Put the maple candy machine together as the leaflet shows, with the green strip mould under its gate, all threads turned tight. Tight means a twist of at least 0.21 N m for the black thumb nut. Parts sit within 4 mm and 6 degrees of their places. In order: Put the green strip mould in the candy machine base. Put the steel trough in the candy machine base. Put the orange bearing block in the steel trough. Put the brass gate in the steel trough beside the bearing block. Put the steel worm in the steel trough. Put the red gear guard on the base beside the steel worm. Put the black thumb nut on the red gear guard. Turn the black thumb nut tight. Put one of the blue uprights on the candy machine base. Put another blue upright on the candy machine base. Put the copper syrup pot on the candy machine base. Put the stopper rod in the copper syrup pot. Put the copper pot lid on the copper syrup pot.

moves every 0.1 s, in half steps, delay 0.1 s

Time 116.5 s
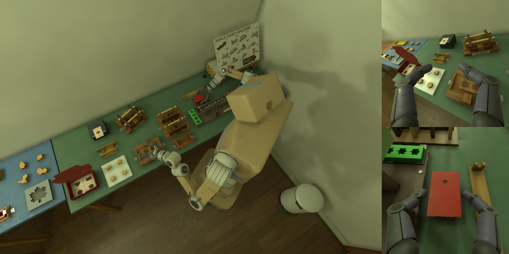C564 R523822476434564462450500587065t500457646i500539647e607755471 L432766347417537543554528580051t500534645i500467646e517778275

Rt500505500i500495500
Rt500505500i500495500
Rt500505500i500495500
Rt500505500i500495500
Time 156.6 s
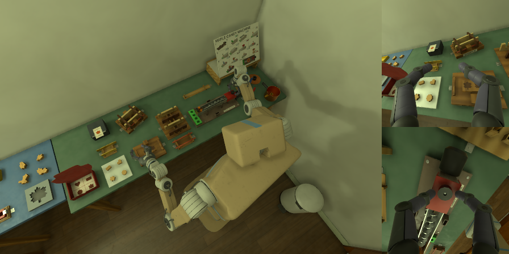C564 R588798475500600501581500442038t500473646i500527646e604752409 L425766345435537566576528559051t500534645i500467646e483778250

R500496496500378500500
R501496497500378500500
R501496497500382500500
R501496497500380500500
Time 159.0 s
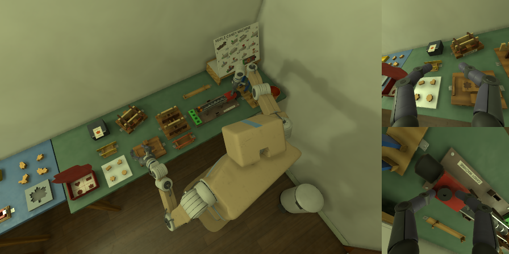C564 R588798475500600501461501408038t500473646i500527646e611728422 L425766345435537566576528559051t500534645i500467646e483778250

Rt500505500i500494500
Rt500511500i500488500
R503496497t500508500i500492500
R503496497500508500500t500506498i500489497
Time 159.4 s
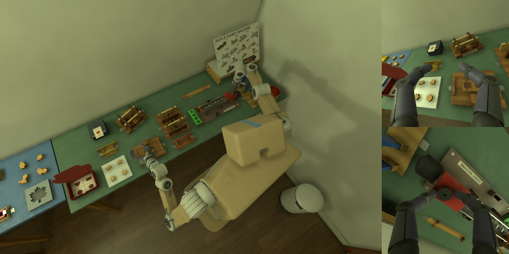C564 R588798475500600501461501408033t500475646i500525646e611728422 L425766345435537566576528559051t500534645i500467646e483778250

R500496496500548500500t500517492i500473487
R500496496500592500500t500528485i500459475e494516496
R500496496501618502500t500529485i500458474
R500494496501622502500t500531484i500457473
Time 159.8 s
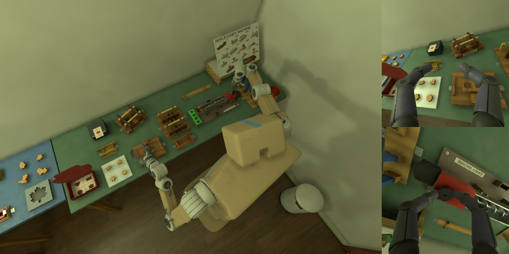C564 R588798475500600501442501419023t500480645i500519646e611729422 L425766345435537566576528559051t500534645i500467646e483778250

R500494496500620500500t500530485
R500494496500622500500
R500494494501624502500
R500494494501620502500
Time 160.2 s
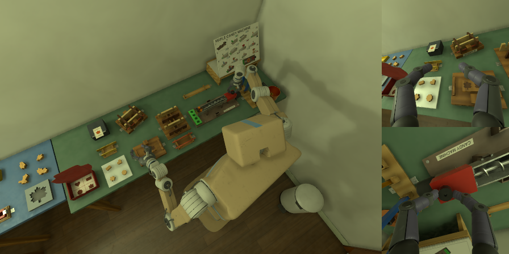C564 R588798475500600501400500504022t500481645i500519646e610733421 L425766345435537566576528559051t500534645i500467646e483778250

R500494496501622502500e488534485
R500494496501624502500
R500494496500622500500
R500494496500622500500
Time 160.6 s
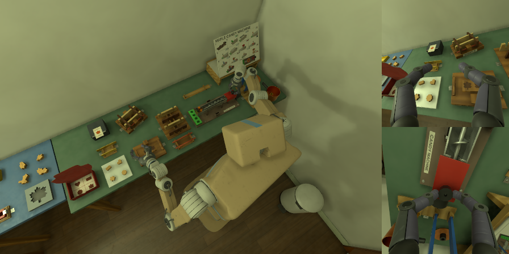C564 R588798475500600501439499579022t500481645i500519646e608739418 L425766345435537566576528559051t500534645i500467646e483778250

R500494496503622501500
R500494496503622501500
R500494496500620500500
R500496496500618500500
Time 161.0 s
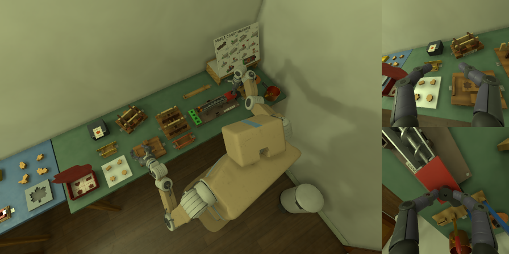C564 R588798475500600501523499597022t500481645i500519646e605747413 L425766345435537566576528559051t500534645i500467646e483778250

R500496496502620499500
R500494496503622501500
R500494496501620502500
R500494496500618500500
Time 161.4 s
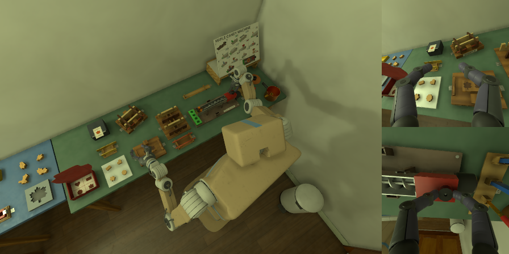C564 R588798475500600501590500544022t500481645i500519646e604751410 L425766345435537566576528559051t500534645i500467646e483778250

R500496496500622500500
R500496496500622500500
R502494495500622500500
R502494495500620500500
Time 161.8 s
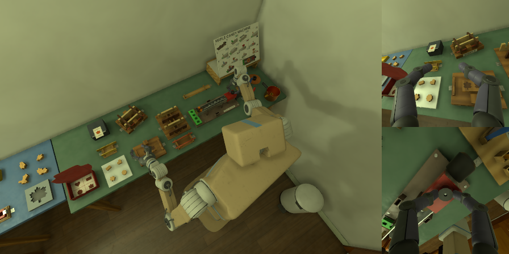C564 R588798475500600501591501459022t500481645i500519646e604752409 L425766346435537566576528559051t500534645i500467646e483778250

R500496496500620500500
R500496496500620500500
R500496496500620500500e477462519
R500496496500612500500e464444524
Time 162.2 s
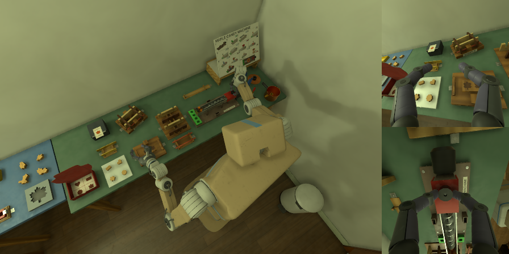C564 R588798475499600501528501404022t500480645i500519646e603751410 L425766345435537566576528559051t500534645i500467646e483778250

R502494495499574498500
R500494494499528498500
hold
hold
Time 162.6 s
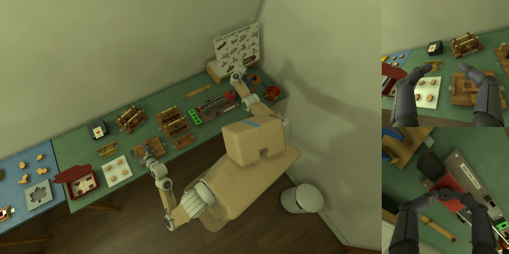C564 R588798475500600501474501404022t500480645i500519646e599744413 L425766346435537566576528559051t500534645i500467646e483778250

Rt500523490i500465482
Rt500508497i500487496
Rt500499500i500501500e489486504
R500494496t500497500i500503500
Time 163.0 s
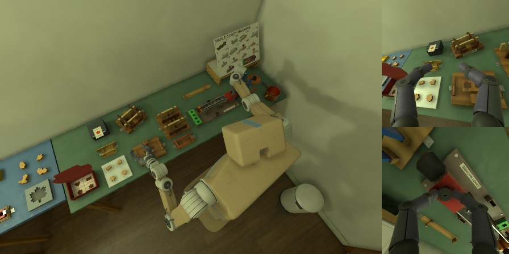C564 R588798475500600501473501404023t500480645i500519646e599744413 L425766346435537566576528559051t500534645i500467646e483778250

Rt500496500i500505500
hold
hold
Rt500499500i500503500
R503496497500492500500t500499500
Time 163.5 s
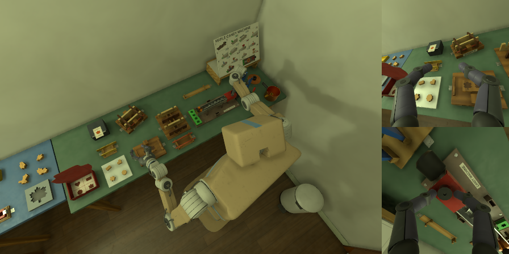C564 R587798475500600501474501403033t500475645i500524646e598743414 L425766345435537566576528559051t500534645i500467646e483778250

R503496497500454500500t500498500
R502496495499412498500
R502498495501390497500
R501496497500388500500
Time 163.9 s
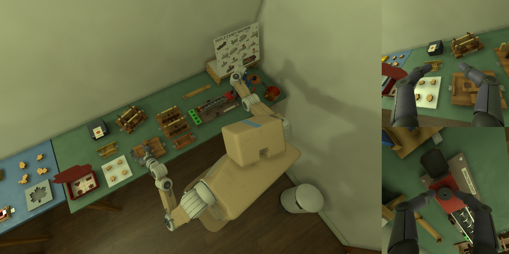C564 R588798475500600501507501400037t500473645i500526646e600745413 L425766345435537566576528559051t500534645i500467646e483778250

R501496497500386500500i500501500
R501496497500388500500
R500498496500386500500
R500498496500384500500
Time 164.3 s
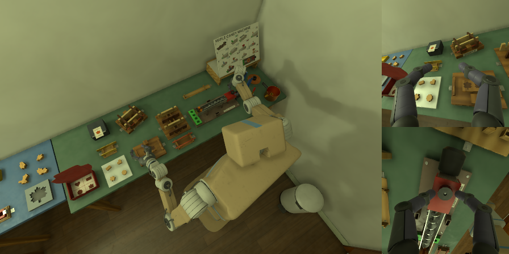C564 R588798475501600501571500429037t500473645i500527646e602749411 L425766345435537566576528559051t500534645i500467646e483778250

R501498497502386499500
R501496497500386500500
R501496497500386500500
R501496497500386500500
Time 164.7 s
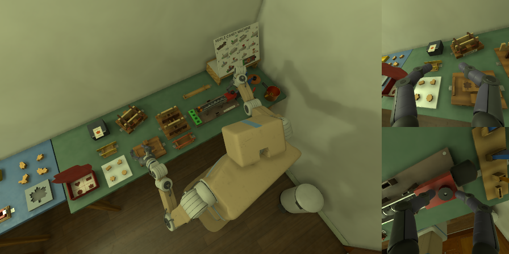C564 R588798475501600501599499515038t500473645i500527646e604752410 L425766345435537566576528559051t500534645i500467646e483778250

R501496497500384500500
R501496497500384500500
R501498497500388500500
R501498497499386498500
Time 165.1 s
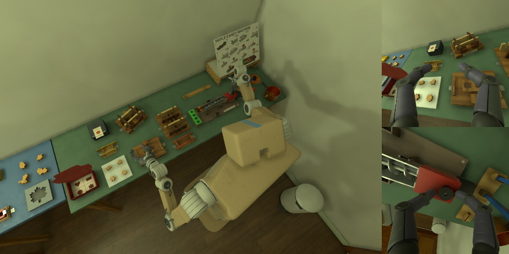C564 R588798475500600501556499583038t500473645i500527646e604752410 L425766345435537566576528559051t500534645i500467646e483778250

R500496496499384498500
R500496496500386500500e502482512
R501496497500386500500
R501496497500386500500
